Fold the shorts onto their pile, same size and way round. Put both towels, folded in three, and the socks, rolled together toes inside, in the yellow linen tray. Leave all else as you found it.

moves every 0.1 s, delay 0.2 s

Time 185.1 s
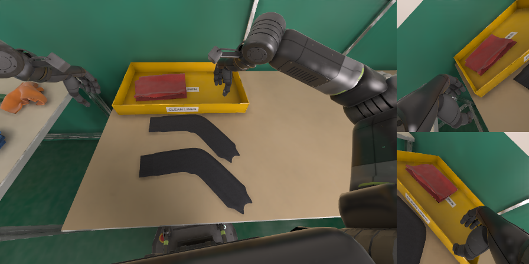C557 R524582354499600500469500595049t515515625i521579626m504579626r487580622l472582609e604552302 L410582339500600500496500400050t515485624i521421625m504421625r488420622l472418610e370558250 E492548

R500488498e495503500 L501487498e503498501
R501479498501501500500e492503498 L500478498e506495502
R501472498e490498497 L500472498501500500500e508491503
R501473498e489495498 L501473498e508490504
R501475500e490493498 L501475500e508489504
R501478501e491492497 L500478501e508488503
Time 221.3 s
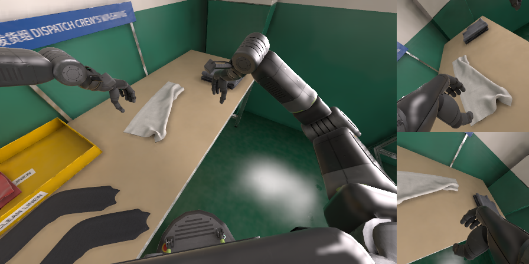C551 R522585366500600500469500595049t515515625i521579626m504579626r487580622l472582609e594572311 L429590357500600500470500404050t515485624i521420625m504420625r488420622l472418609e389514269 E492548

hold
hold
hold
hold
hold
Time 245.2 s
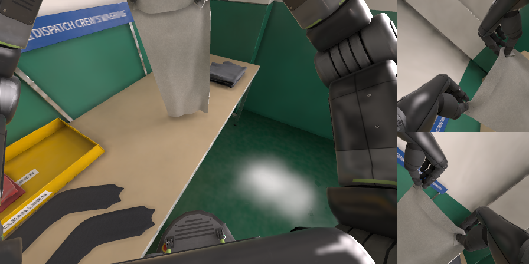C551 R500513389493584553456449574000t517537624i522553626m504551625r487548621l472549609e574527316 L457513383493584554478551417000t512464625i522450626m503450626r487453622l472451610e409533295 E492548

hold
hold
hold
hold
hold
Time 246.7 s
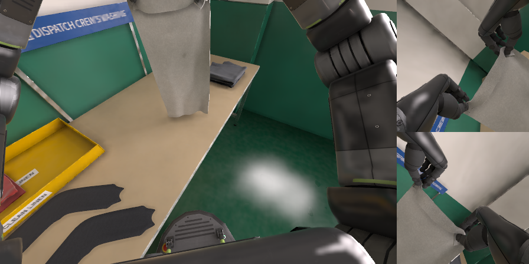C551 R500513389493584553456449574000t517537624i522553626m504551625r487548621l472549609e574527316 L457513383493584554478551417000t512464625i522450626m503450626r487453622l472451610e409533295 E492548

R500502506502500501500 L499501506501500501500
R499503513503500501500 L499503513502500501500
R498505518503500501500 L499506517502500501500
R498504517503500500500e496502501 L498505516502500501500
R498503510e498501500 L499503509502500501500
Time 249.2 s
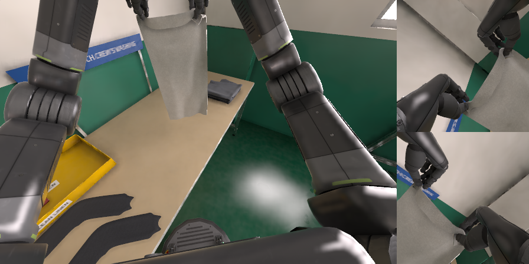C548 R498518403492582557456446572000t517537624i522553626m504551625r487548621l472549609e558545324 L456518397492582557477554419000t512464624i522450626m503450626r487453622l472451610e421547305 E492548

hold
hold
B501498502
B504492508
B507485516
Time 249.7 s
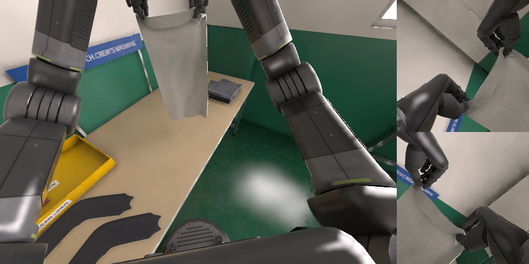C548 R498517403492582557456446572000t517537624i522553626m504551625r487548621l472549609e558545324 L455517396492582557477554419000t512464624i522450626m503450626r487453622l472451610e421547305 E492548

B511477524
B515470531
R505499500500500501500 B519463539
B522458545
B526452551
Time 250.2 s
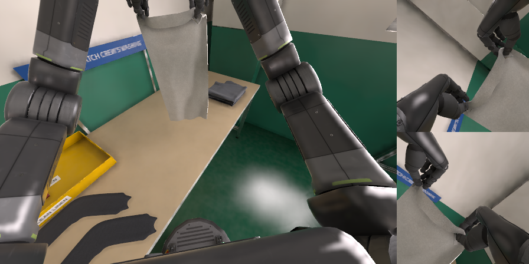C548 R498517403492582557456446571000t517537624i522553626m504551625r487548621l472549609e559545325 L456517397492582557478554419000t512464624i521450626m503449626r487453622l472451610e423546306 E492548

B529447557
B530444561
Rt502532485 B532440564
B534437567
B536435570
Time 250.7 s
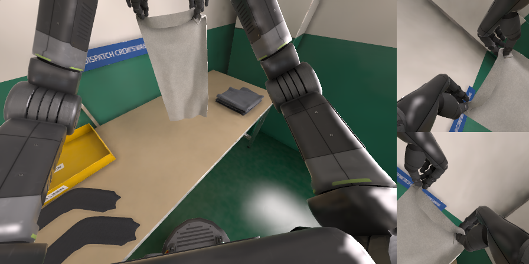C548 R498517403492582557456446572000t517537624i522553626m504551625r487548621l472549609e558545324 L455517397492582557477554419000t511464624i521450625m503449626r487453622l472451610e422546306 E492548

B537434572
Lt508465484 B536434570
Rm500491495 B536434570
B536435570
B535438567
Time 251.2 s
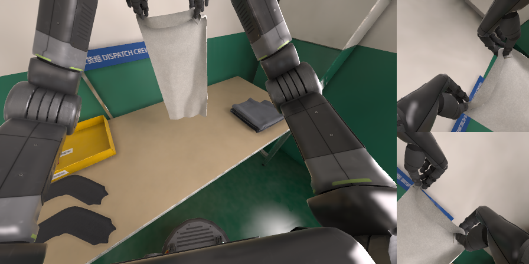C548 R498517403492582557457445572000t518537624i522553627m504551625r487548621l472549609e558545324 L455517397492582557477554419000t511464624i521451625m503449626r487453622l472451610e421546305 E492548

Ri497476489 B532442563
B530444560
B527449554
B524454549
B520461542
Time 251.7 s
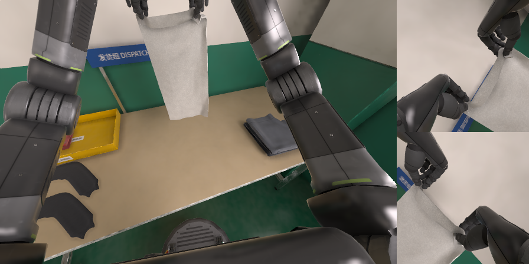C548 R498517403491582557457445572000t518537624i522553627m503550625r487548621l472549609e558545327 L455517397492582557477554419000t511464624i521451625m503449626r487453622l472451610e422547305 E492548

Lm502511494 B517466537
B514473529
B510480521
B507487513
B503494506
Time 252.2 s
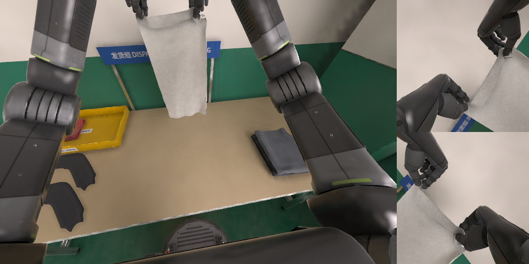C548 R498517402492582557457445572000t518537624i522553627m503550625r487548621l472549609e557545324 L455517396492582557477554419000t510464624i521451625m502449626r487453622l472451610e420547305 E492548

hold
hold
hold
hold
hold
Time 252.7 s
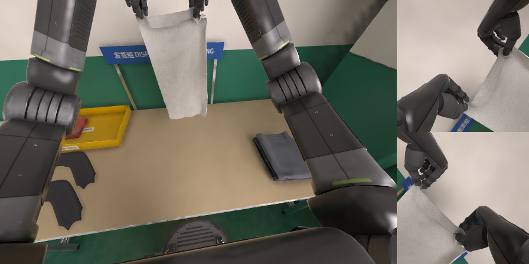C548 R498517402492582557457445572000t518537624i522553627m503550625r487548621l472549609e558545324 L455517396492582557477554419000t510464624i521451625m502449626r487453622l472451610e421547305 E492548

hold
hold
hold
hold
L500499498
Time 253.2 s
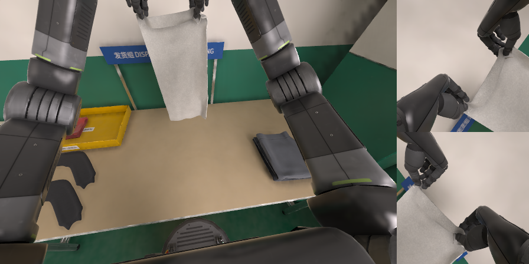C548 R498517403492582557457445572000t518537624i522553627m503550625r487548621l472549609e558545324 L456517397492582557477554419000t510464624i521451625m502449626r487453622l472451610e421546305 E492548

R500499499 L500499499
R499501503 L499501503
R497503508501500500500 L496503508501500500500
R494506514502500500500 L494506514502500500500
R492508519503500500500 L492508519503500500500
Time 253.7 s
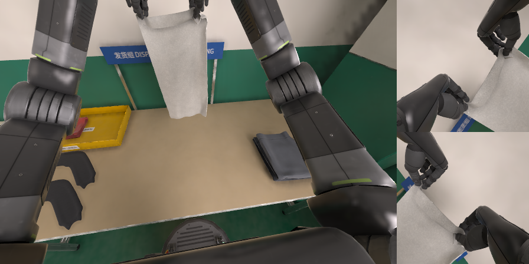C548 R498517403492582557457445572000t518537624i522553627m503550625r487548621l472549609e558545324 L455517397492582557477554419000t510464624i521451625m502449626r487453622l472451610e422546305 E492548

R491509521503500500500 L491510521503500501500
R492510521503500500500 L491510521503500501500
R493511520503499501500 L493511520503499501500
R494512520503499501500 L494511519503499500500
R495512520503500500500 L495512519503500500500
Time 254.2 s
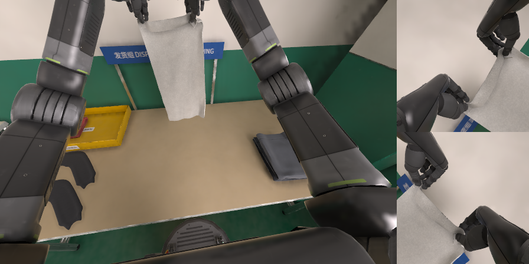C548 R494522413492580560457443570000t518537624i522553627m503550625r487548621l472549609e553546324 L452522407491580560477557421000t510464624i521451625m502449626r487453622l472451610e423548306 E492548

R496512519504500500500 L496512519503500500500
R497513519504500500500 L496514519504500500500
R497515518504500501500 L497515518504500501500
R497515518504500501500 L497516518504500501500
R498516517 L498516517503500501500
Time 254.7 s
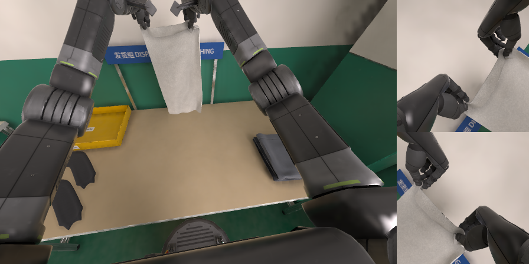C548 R491529424491577564456439567000t518537624i522553627m503550625r487548621l472549609e547547324 L449529418491577564477561424000t510464624i521451625m502449626r487453622l472451610e427549307 E492548

R499515515503500500500 L498515515503500500500
R499513512503500500500 L498513513503500500500
R499511508503500501500 L498511509
R500507505 L499507505502499501500
R501504502501500500500 L500503501
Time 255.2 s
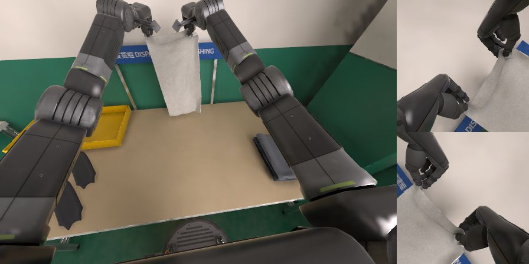C548 R490537433490573567457436564000t518537624i522553627m503550625r487548621l472549609e542547323 L448537427491573567477564427000t510464624i521451625m502449626r487453622l472451610e431550307 E492548

hold
hold
hold
hold
hold
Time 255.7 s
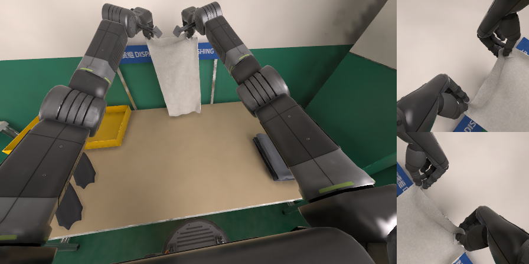C548 R489540436490572568457435563000t518537624i522553627m503550625r487548621l472549609e540547322 L447540429490572569477565428000t510464624i521451625m502449626r487453622l472451610e432550308 E492548

hold
hold
hold
L500498497
hold
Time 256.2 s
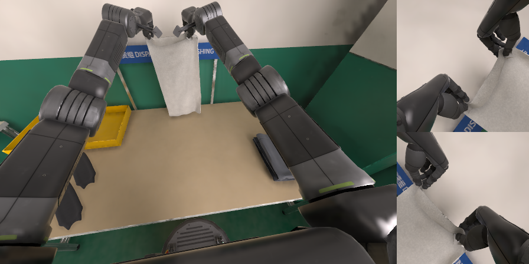C548 R489540436490572569457435563000t518537624i522553627m503550625r487548621l472549609e540547322 L447540429490572569477565428000t510464624i521451625m502449626r487453622l472451610e432550308 E492548

L499499497
hold
L500499497
hold
hold
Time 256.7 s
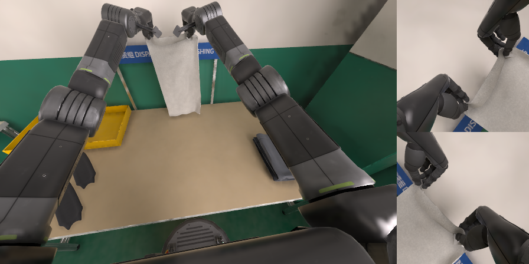C548 R489540436490572569457435563000t518537624i522553627m503550625r487548621l472549609e540547322 L447540429490572569477565428000t510464624i521451625m502449626r487453622l472451610e432551308 E492548

hold
hold
hold
hold
hold
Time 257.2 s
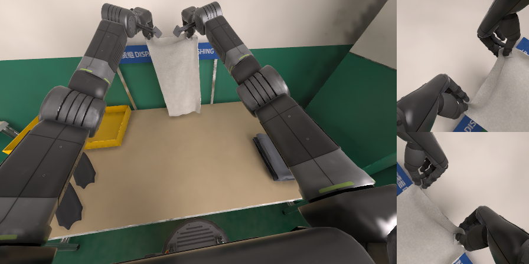C548 R489540436490572569457435563000t518537624i522553627m503550625r487548621l472549609e540547322 L447540429490572569477565428000t510464624i521451625m502449626r487453622l472451610e432551308 E492548

hold
hold
hold
hold
hold
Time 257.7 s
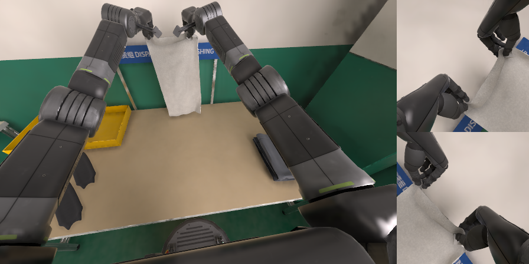C548 R489540436490572569457435563000t518537624i522553627m503550625r487548621l472549609e540547322 L447540429490572569477565428000t510464624i521451625m502449626r487453622l472451610e432551308 E492548

hold
hold
hold
R501503492 L501503493499500500500
R502508486499500500500 L502509487
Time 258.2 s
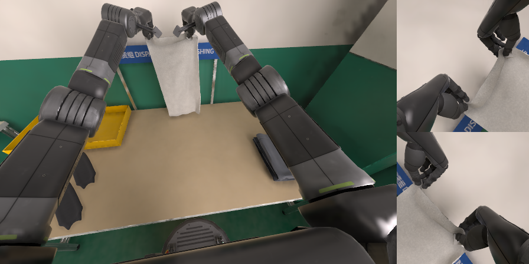C548 R489540436490572568457435563000t518537624i522553627m503550625r487548621l472549609e540547322 L447539429490572569477565428000t510464624i521451625m502449626r487453622l472451610e432551308 E492548

R504516479497500500500 L503516480497501499500
R505518475496499500500 L505519476496501499500
R505522473495499499500 L505521474495500499500
R505522473495500499500 L505523474495500499500
R504522474495500499500e519521498 L504523475495500499500
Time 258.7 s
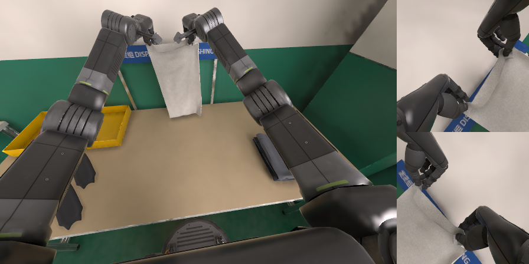C548 R490545429490574566457437565000t518537624i522553627m503550625r487548621l472549609e548557324 L448545423491574566477563426000t510464624i521451625m502449626r487453622l472451610e426560306 E492548

R504523474495500499500 L503523475494500500500e485519491
R503523474494499499500 L503523475494500500500
R504523475494499500500 L503523475494500499500
R504523475494500500500 L504524475494500499500
R504524475495500499500 L504523475494500499500
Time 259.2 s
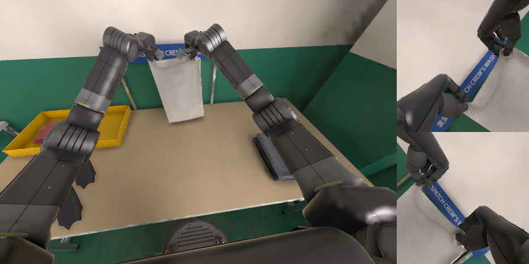C548 R492557416491580560456443570000t518537624i522553627m503550625r487548621l472549609e558570323 L450557410491580560478557421000t510464624i521451625m502449626r487453622l472451610e418572302 E492548

R504524475495500499500 L503523475495500499500
R504524475494500499500 L503524475495500499500
R504523476494500499500 L503524476494500500500
R503524476494499499500m502492496 L504524476494500500500
R504525477495500499500 L504524477494501499500
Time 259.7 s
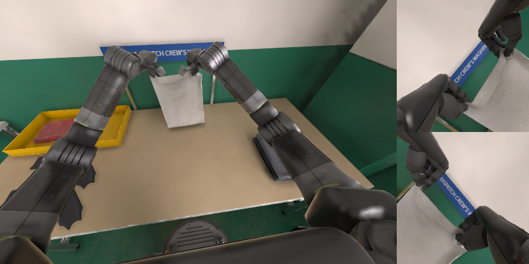C548 R494570404492585552456450574000t518537624i522553627m503549625r487548621l472549609e565580320 L452570398493585552479550416000t510464624i521451625m502449626r487453622l472451610e413583297 E492548

R504524477495500499500 L503525477494500499500
R503525476494500499500 L503525477495500499500
R503525477494500499500 L504525476495500500500
R503525477495500499500 L503525477494500500500
R504525478495500499500 L503525477494500499500
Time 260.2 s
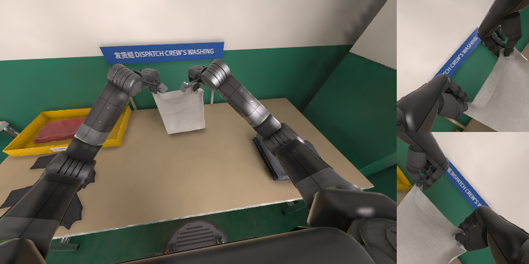C548 R496584392493590544455458579000t518537624i522553626m504549625r487548621l472549609e570588316 L454584386494590544479542412000t510464624i521451625m502449626r487453622l472451610e410591291 E492548

R504523480495499499500 L503524479495500499500
R503520482495499499500e508508493 L503520482496500500500
R502515486e506505495 L502515486497500500500
R501511491498500500500 L501510490498500500500
R501505495 L501505495
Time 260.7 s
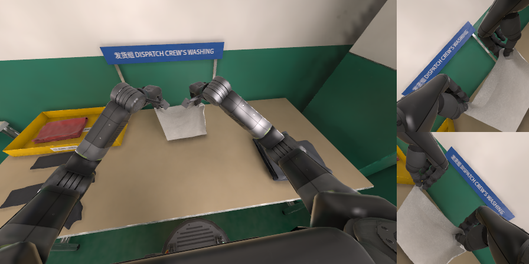C548 R497596381494593536454465582000t518536624i522553626m504549624r487548621l472549609e574595311 L455596375495593536480534408000t510464624i521451625m502449626r487453622l472451610e407599285 E492548

R500501497499500500500 L500501498499500500500
L500499499
hold
hold
hold
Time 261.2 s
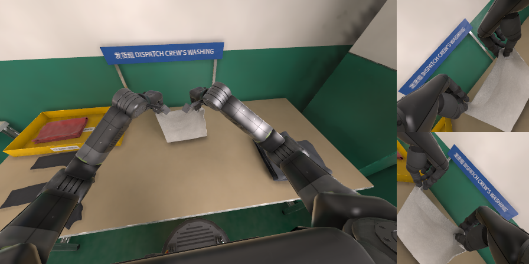C548 R497599379494594534454467582000t518536624i522553626m504549624r487548621l472549609e575597310 L456600373495594534480532408000t510464624i521451625m502449626r487453622l472451610e407600283 E492548

hold
R501499499 L500499500
hold
hold
hold
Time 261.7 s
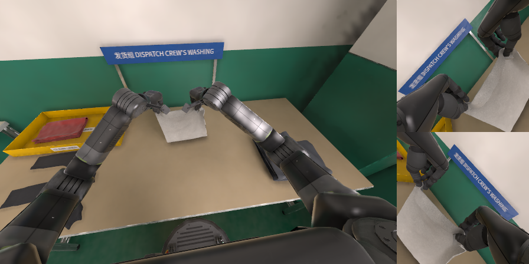C548 R498599379494594534454467582000t518536624i522553626m504549624r487548621l472549609e575597310 L456600373495594534480532408000t510464624i521451625m502449626r487453622l472451610e407600283 E492548

hold
B492500500
B477500501
B461500502
B451499503
B446499503
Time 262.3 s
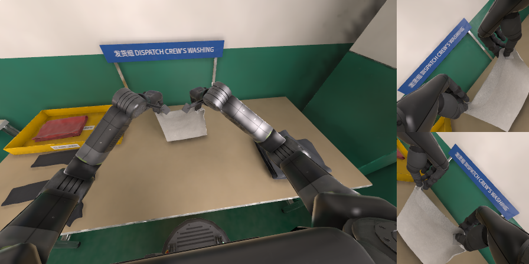C549 R498601377495594533454468583000t518536624i522553626m504549624r487548621l472549609e575596308 L456601372496594533480532407000t510464624i521451625m502449626r487453622l472451610e407600282 E492548

B449499503
L500501504 B460500503
B476500502
hold
hold
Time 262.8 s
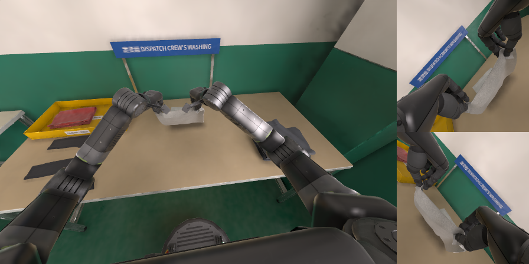C548 R497599380494594535454467582000t518536624i522553626m504549624r487548621l472549609e574597314 L455599374495594535480533408000t510464624i521451625m502449626r487453622l472451610e406600288 E492548

hold
hold
hold
hold
hold
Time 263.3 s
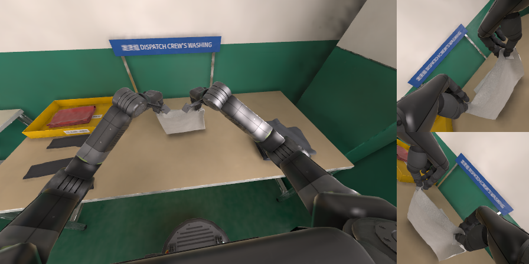C548 R498600379494594534454467583000t518536624i522553626m504549624r487548621l472549609e575596309 L456600373495594534480532407000t510464624i521451625m502449626r487453622l472451610e407600282 E492548

hold
hold
hold
hold
hold
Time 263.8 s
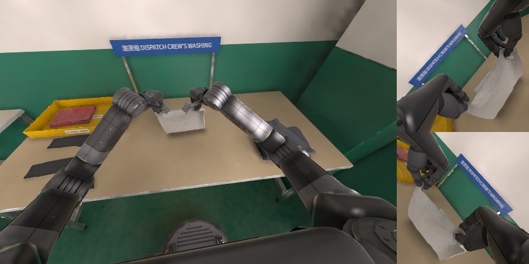C548 R498600379494594534454467583000t518536624i522553626m504549624r487548621l472549609e575597310 L456600373495594534480532407000t510464624i521451625m502449626r487453622l472451610e407600283 E492548

R501504495499500500500 L501504495499500500500
R502511491498500500500 L502511491498500500500
R504518486496500499500 L503518486497500500500
R505521482496500499500 L504522482496500500500
R505524480495500499500 L504525480495500499500
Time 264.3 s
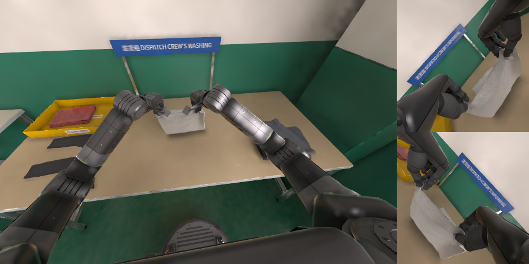C548 R498602377494594533454468583000t518536624i522553626m504549624r487548621l472549609e576598309 L456602372496594533480531407000t510464624i521451625m502449626r487453622l472451610e407601282 E492548

R505525479495501499500 L504525480494501499500
R504525479495501499500 L504525480495501499500
R504525479495500499500t501533484 L504524480495500500500
R504524480495500499500 L504525479495500500500
R505524479495500499500 L504524478495500500500
